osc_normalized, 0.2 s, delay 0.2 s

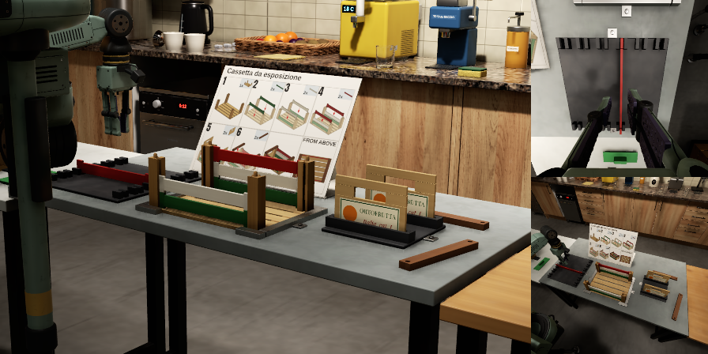R 654 250 138, 1 0 -100, -100 -2 -1, 26. Base. Camera -775 -1318 522, 77 60 -24, 62 -79 1

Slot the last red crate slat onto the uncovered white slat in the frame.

[0.000, 0.009, -0.164, 0.000, 0.000, 0.000, 0.57, 0.000, 0.000, 0.000]
